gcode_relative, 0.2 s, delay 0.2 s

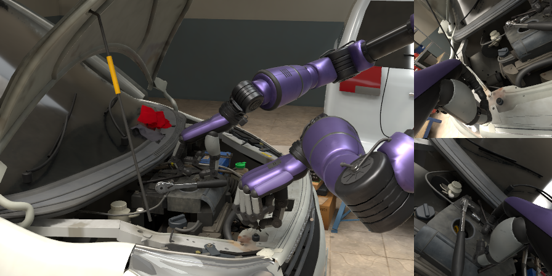R 906 -159 84, 7 1 -100, 99 10 7, 9, tips 30 57 196, 30 108 198, 11 76 129, -17 70 115, -37 68 104. L 638 141 57, 6 3 -100, -95 -31 -7, 0, tips 30 -67 195, 32 -94 199, 11 -79 110, -18 -75 98, -39 -73 89. Camera 442 1545 726, 23 -93 -27, -97 -24 1

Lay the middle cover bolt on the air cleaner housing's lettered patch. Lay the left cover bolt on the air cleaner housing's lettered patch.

T1 G91 G1 X-0.7 Y-0.1 Z18.3
